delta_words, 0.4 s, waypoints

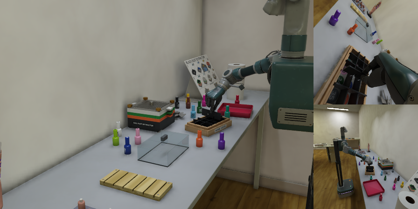R 298 501 1664, -23 97 6, -75 -13 -65, 0, tips 15 37 124, 17 50 125, 7 45 63, -10 42 56, -22 41 51. Base. Camera 1488, 0 27 96, 100 2 0

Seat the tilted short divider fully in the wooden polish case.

R down 10t502513495i501492497m500500500r500500500l500500500 B500500500
